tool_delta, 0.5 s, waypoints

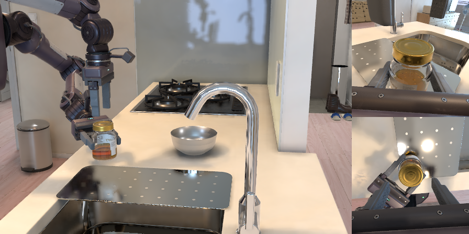R -209 303 1208, 0 100 0, -17 0 -99, 80. L -204 402 1201, 52 21 -83, -85 0 -53, 68. Camera 495, 0 26 96, 100 1 0

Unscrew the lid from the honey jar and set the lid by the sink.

R502502542500500501460 L500500500501500500477
